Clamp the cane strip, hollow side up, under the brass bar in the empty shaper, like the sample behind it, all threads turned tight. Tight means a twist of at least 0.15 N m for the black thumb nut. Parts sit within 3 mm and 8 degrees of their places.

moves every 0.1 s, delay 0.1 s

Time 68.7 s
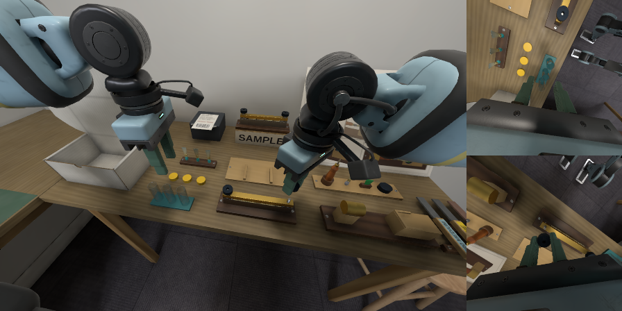C542 R534573299500600500428500430024e604533270 L464562308500600500496500400040e391517284

R500500497499492499500
R500500500
hold
hold
R500501501
R500503502
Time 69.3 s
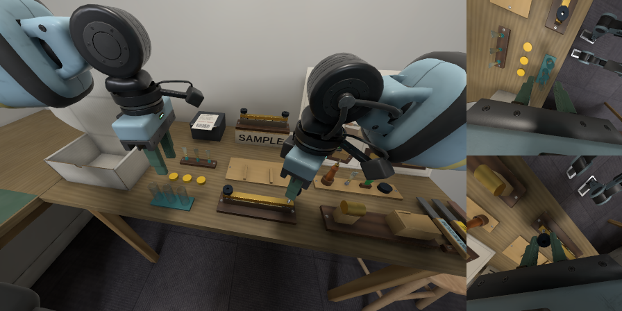C542 R534573298500600500436500423024e604534271 L464562308500600500496500400040e391517284

R500504502
R500505501
R500505501
R500506500
R500506500
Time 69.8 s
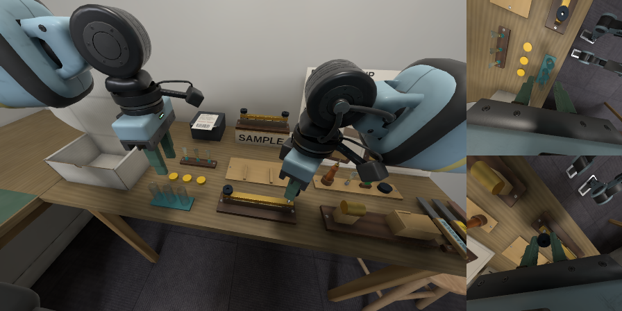C542 R534576299501600500436500423024e604535271 L464562308500600500496500400040e391517284

R500505500
R500505500
R500505500
R500505500
R500505500
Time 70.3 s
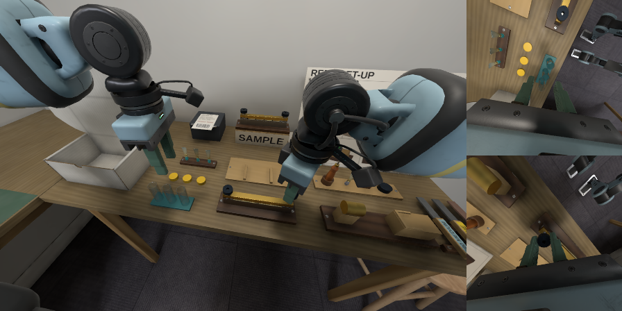C542 R534579299501600500436500423024e604537271 L464562308500600500496500400040e391517284

R500506500
R500506500
R500505500
R500505500
R500505500
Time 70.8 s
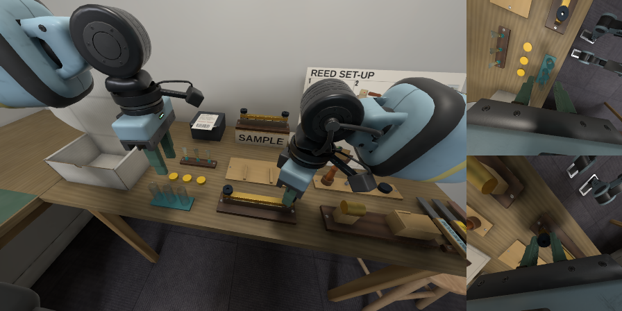C542 R534581299500600500436500423024e604538271 L464562308500600500496500400040e391517284

R500506500
hold
R501504500
hold
R501504500501500500500
hold
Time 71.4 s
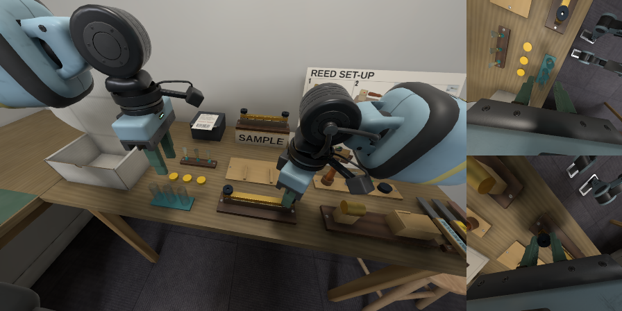C542 R534582299500600500436500423024e605539271 L464562308500600500496500400040e391517284

hold
R500504500500524500500
R500504500500548500500e500498500
R500504500500558500500e502496499
R500504500500559500500e501495499
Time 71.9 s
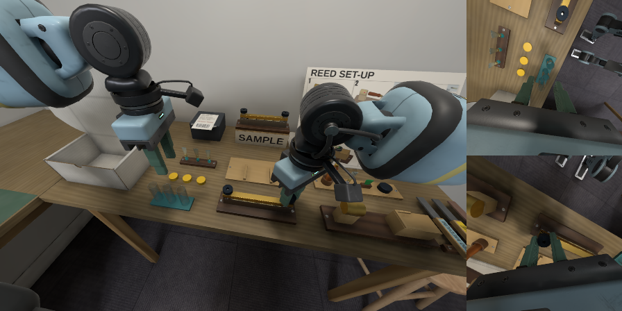C542 R534582299500600500406500467024e605537270 L464562308500600500496500400040e391517284

R500505499499559500500e501497499
R499505499499559501500e501497499
R499505499500560501500
R499505499500560501500
R498505500499558501500
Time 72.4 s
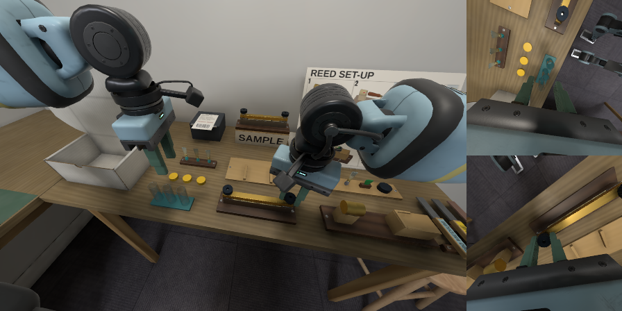C542 R534582299501600500427500568024e605535270 L464562308500600500496500400040e391517284

R498505500500559501500
R498505500500559501500e501496499
R498505500500559501500e501496499 L500500501
R498505500500559501500e501497499
R498505501500560501500e501497499
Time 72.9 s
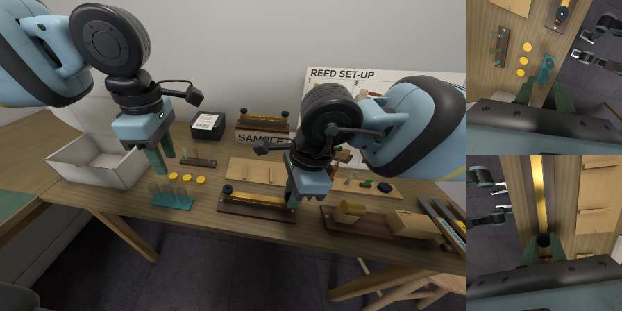C542 R534582299501600500525500597024e605533270 L464562308500600500496500400040e391517285

R498505501500559501500e501497499
R498505501500559501500e499497500
R498505502500559501500e499497500
R498505502500559501500e499497500
R498505502501559501500e500494499
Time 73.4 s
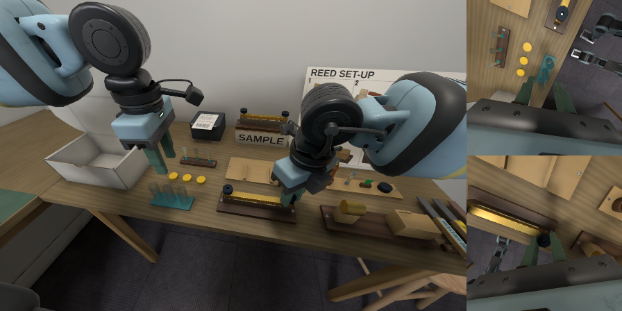C542 R534582299500600500597500524024e605530269 L464561308500600500496500400040e391517285

R499505502501559501500
R499505502500559501500
R499505502500559501500
R499505502500559501500
R500505502500559501500e499494499
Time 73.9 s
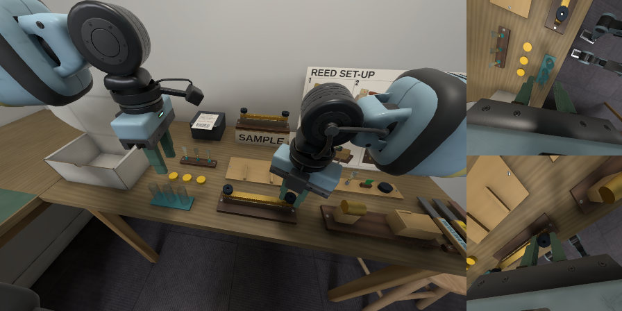C542 R534582298500600500568500426024e605526269 L464561308500600500496500400040e391517285

R500505502500560500500e499493499
R500505502500556500500e498492499
R500505501500535500500e500496499
R500505501500514500500
hold
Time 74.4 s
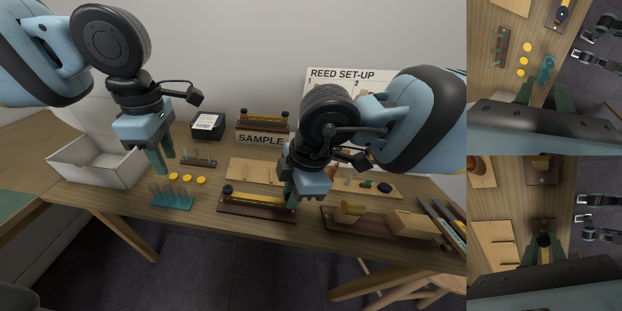C542 R534582299500600500500500400024e604523268 L464562308500600500496500400040e391517285

hold
R500500501
hold
hold
hold
R500500500
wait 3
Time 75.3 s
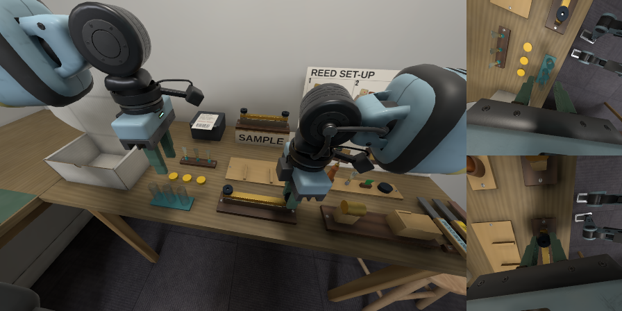C542 R534582299500600500499500400024e604523268 L464562308500600500496500400040e391517284

R500500500500500500510
hold
hold
R500501500500485500500
R500504501500460500500
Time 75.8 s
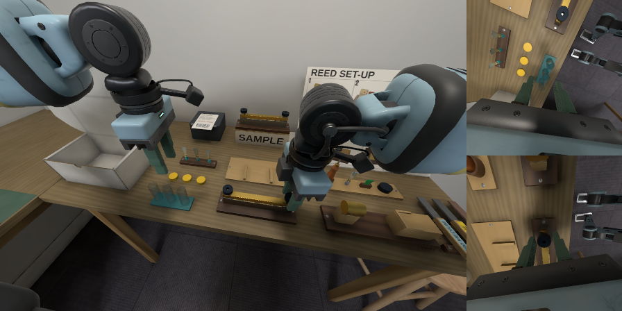C542 R534582299500600500508500400034e604523268 L464562308500600500496500400040e391517284

R500504501500444500500
R500502500500440500500e502508501
R500500500500440500500
R500500500500438500500
R500501500500439500500e501507501
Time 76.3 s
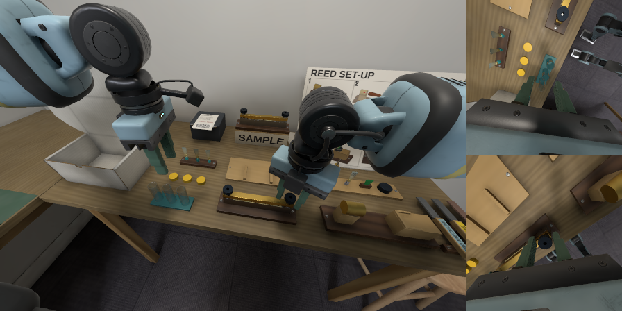C542 R534584299500600500592500460034e605529269 L464562308500600500496500400040e391517284

R500500500501440500500
R500500500501440500500
R500500500500441500500e499503501
R500500500500442500500
R500500500500442500500
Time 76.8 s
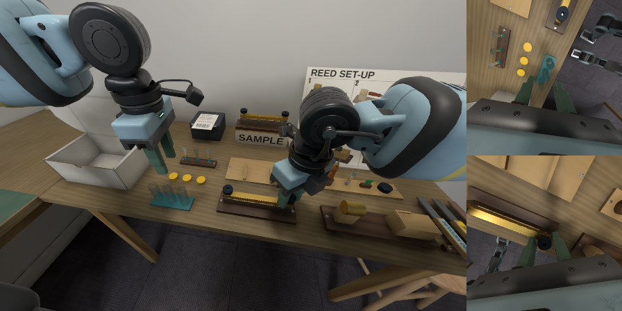C542 R534584299500600500578500563034e605531269 L464562308500600500496500400040e391517284

R500501500500442500500
R500500500501442500500
R500500500501442500500e499504501
R500500500500442499500
R500500500500441499500
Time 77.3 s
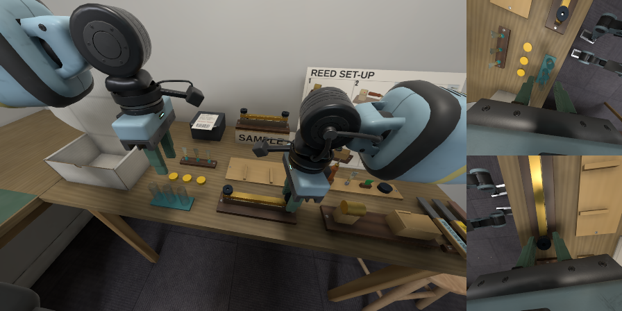C542 R534584299500600500482500598034e605534270 L464562308500600500496500400040e391517284

R500500500500442500500e501503500
R500500500500442500500
R500500500500442500500
R500500500500442500500
R501500500500442500500e500502500
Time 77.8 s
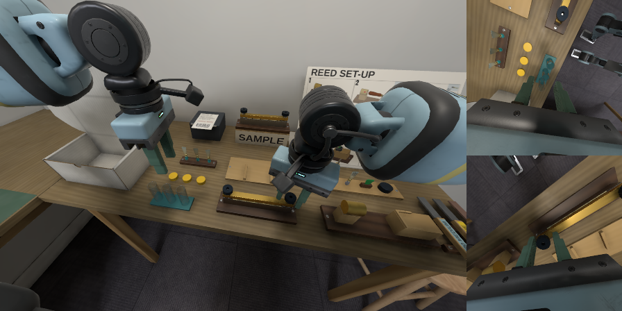C542 R534583299500600500405500532034e605537270 L464561308500600500496500400040e391517284

R500500500501445500467
R500500500501463500500
R500500500500485500500
hold
R499500500500502500500
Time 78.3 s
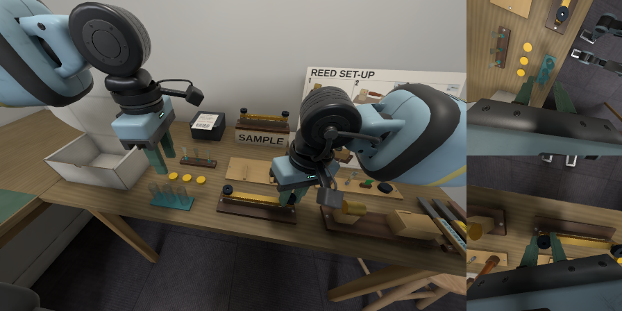C542 R534583299500600500402500478023e605538270 L464562308500600500496500400040e391517284

R499500500500521500500
R499500500500544500500
R499500500500556500500e499494500
R499500500500559501500
R499500500500559501500
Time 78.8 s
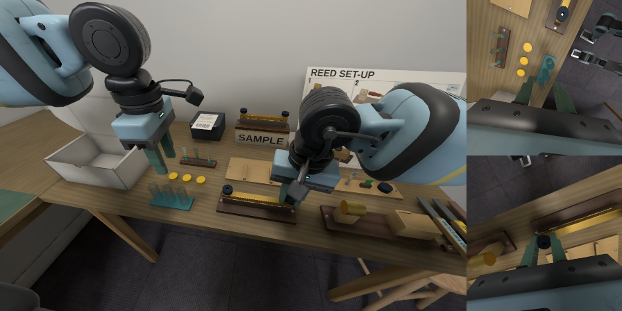C542 R534584299500600500413500549023e605536270 L464562308500600500496500400040e391517284

R499500500499559501500e499496500
R499500500500559501500
R499500500500559501500
R498500501500559501500e500493499
R498500501500559501500
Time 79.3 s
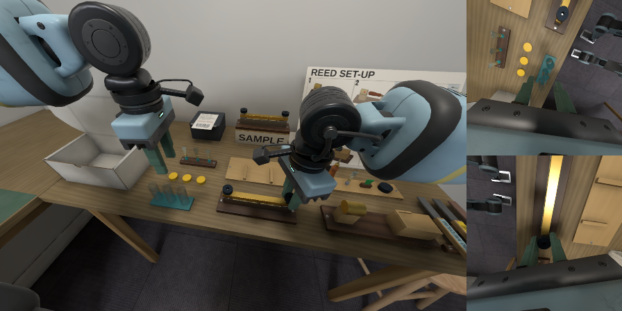C542 R534584299500600500502500600023e605534270 L464561308500600500496500400040e391517284

R498500501500558501500
R499500501500558501500
R499500501500559501500e500494499
R499500501500560500500
R499500501500559500500
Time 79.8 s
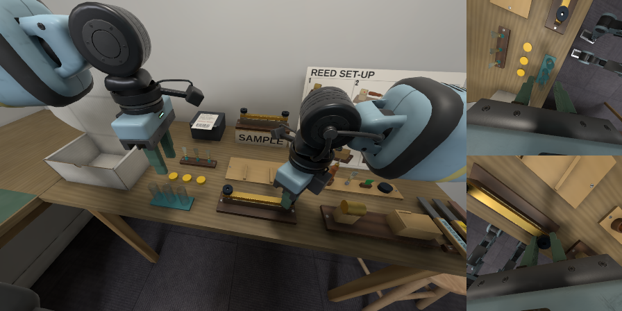C542 R534583298500600500589500546023e605531269 L464561308500600500496500400040e391517284

R499500501500558501500
R499500502500559501500e499492499
R499500502500560500500
R499500502500561500500
R499500501500562501500
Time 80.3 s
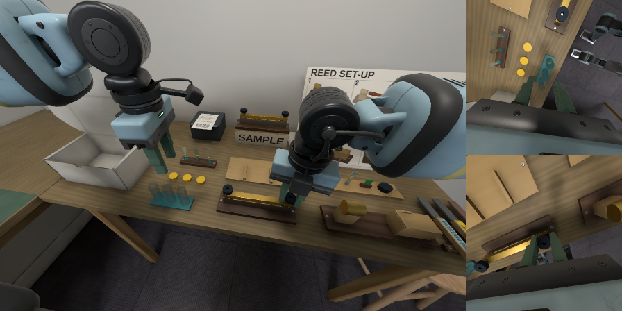C542 R534584299500600500583500444023e605528269 L464561308500600500496500400040e391517284

R499500501500562500500e500491498
R500500501500562500500
R500500501500556500500
R500500501500534500500
hold
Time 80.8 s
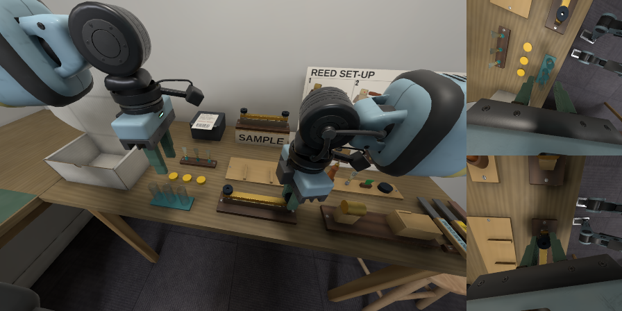C542 R534584299500600500501500400023e605525268 L464561308500600500496500400040e391517284

R500500501500502500500
hold
hold
R500500501500499500510
hold
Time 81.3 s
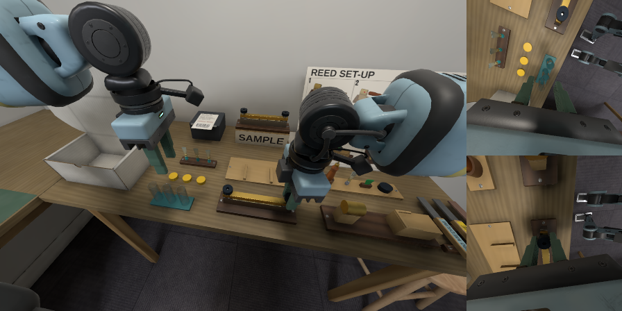C542 R534584299500600500499500400027e605524268 L464561308500600500496500400040e391517284

hold
R500500500500500500500
R500500499500495500500
R500500500500473500500
R500500500500451500500e500504501
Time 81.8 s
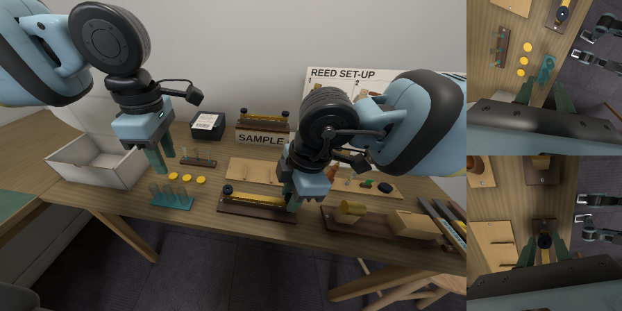C542 R534583299500600500516500401033e605525268 L464561308500600500496500400040e391517284

R500500500500441500500
R500500500501439500500
R500501500501439500500
R500501500500440500500e500504501
R500500500500440500500
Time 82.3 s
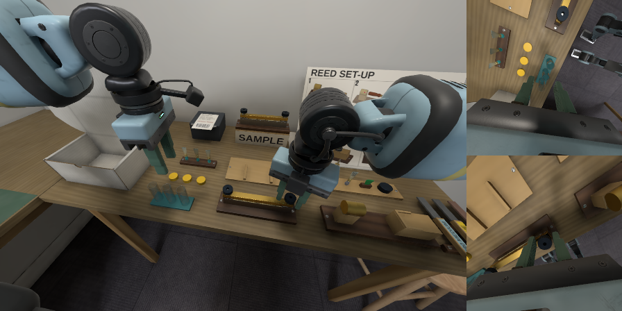C542 R534584299500600500595500470033e605529269 L464562308500600500496500400040e391517284

R500499500501441500500
R500500500501441500500
R500500500500442499500
R500500500500442499500e500505501
R500500500500442500500
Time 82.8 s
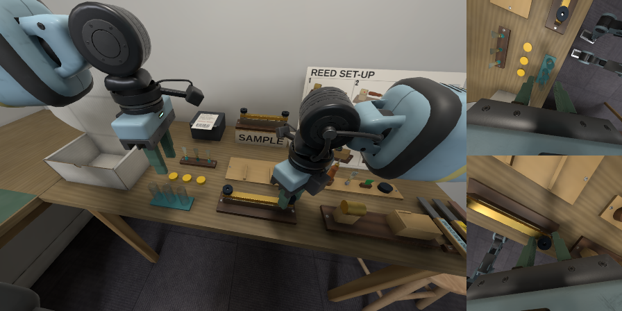C542 R534584299500600500572500569033e605532270 L464562308500600500496500400040e391517284

R500500500500442500500
R500501500500442500500e499503501
R500500500500442500500
R500500500501442500500
R500500500501442500500
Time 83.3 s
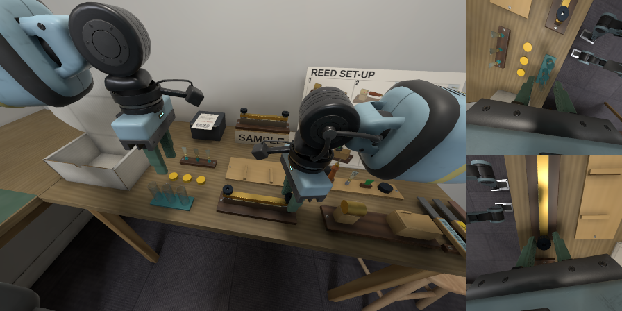C542 R534584299500600500474500596033e605535270 L464562308500600500496500400040e391517284

R500500500500442500500e498501501
R500500500500442499500
R500500500500442499500
R500500500500442500500
R500500500500442500500
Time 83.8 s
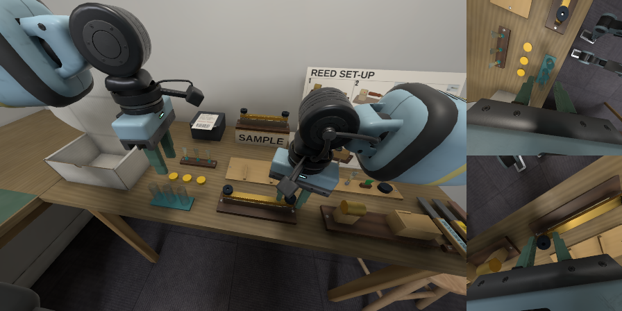C542 R534584299500600500403500523033e605537270 L464562308500600500496500400040e391517284

R500500500500451500467
R500500500500473500500
R500500500500492500500e500498500
R499500500500499500500
R499500500500509500500
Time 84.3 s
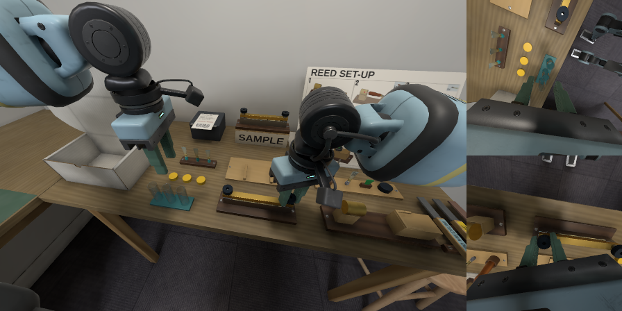C542 R534583299500600500402500478024e605538270 L464561308500600500496500400040e391517284

R499500500500531500500
R499500500500550500500
R499500500500558500500e501495499
R499500500500559500500
R499500500500559500500
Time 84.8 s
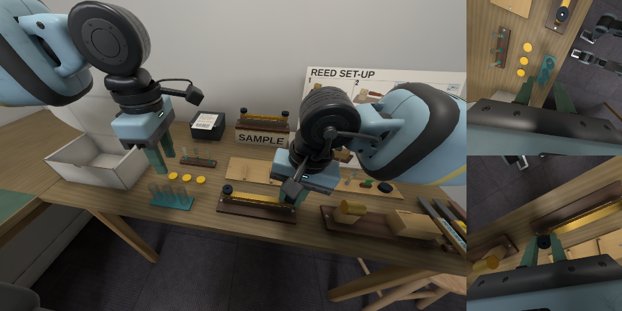C542 R534584299500600500417500556024e605536270 L464561308500600500496500400040e391517284

R499500500500559501500e500493499
R499500500500559501500
R498500500500560501500
R498500501500559501500
R498500501500559501500e500493499
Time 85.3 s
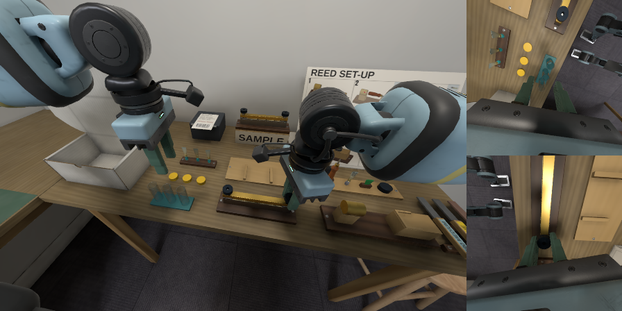C542 R534584299501600500510500599024e605534270 L464562308500600500496500400040e391517284

R498500501500558501500
R498500501500559501500
R498500501500559501500
R498500501500559501500
R498500502501559501500e500494499
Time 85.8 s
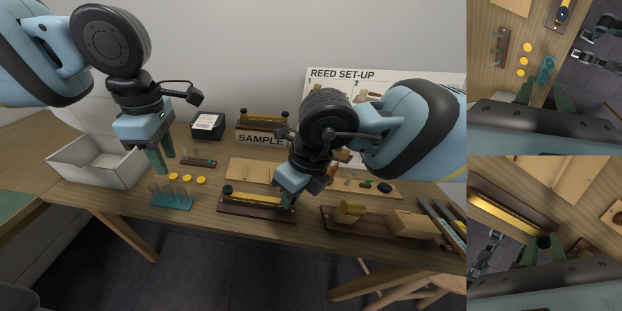C542 R534584298501600500592500539024e605532270 L464562308500600500496500400040e391517284

R499500502501559501500
R499500502501560501500e501491498
R499500502500560501500
R499500502500561501500
R499500502501562501500
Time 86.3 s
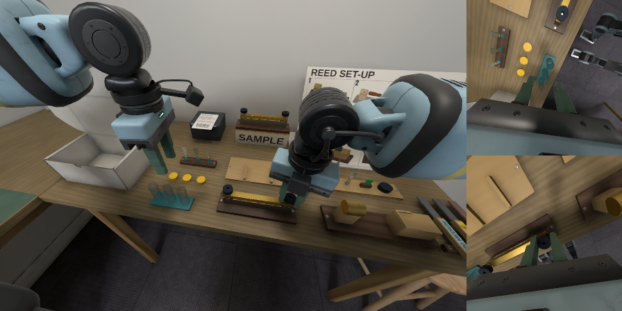C542 R534584298501600499577499437024e605528269 L464561308500600500496500400040e391517284

R499500502501562501500e500492498
R500500501501561501500
R500500501501548500500
R500500501501525500500
hold
